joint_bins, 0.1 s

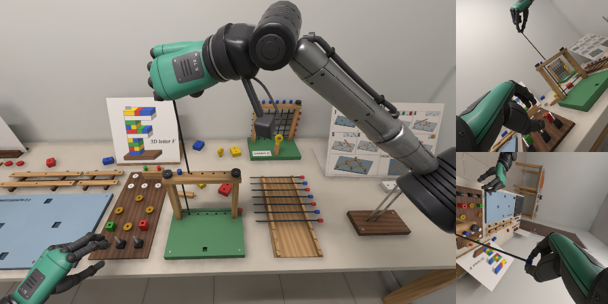R joints 76 24 -52 113 68 -59 -57, 478 107 1203, 79 35 -50, -41 91 -1, 1, tips 15 36 124, 16 59 125, 6 45 63, -10 43 56, -22 42 51. L joints -37 2 36 120 112 -56 -93, 320 305 873, 67 -34 -66, -58 31 -75, 36, tips 19 -16 126, 21 -67 126, 4 -67 125, -9 -33 68, -20 -33 62. Torso joints 288. Base. Head 0 35. Camera 123 0 1353, 77 0 -64, 0 -100 0

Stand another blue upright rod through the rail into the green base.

128 128 128 128 129 128 127 0 128 128 128 128 128 128 128 128 128 128 128 128 128 128 128 128 128 128 128 128 128 128 95 128 128 128 128 128 128 128 128 128 128 128 128 128 128 128 128 128 128 128 128 128
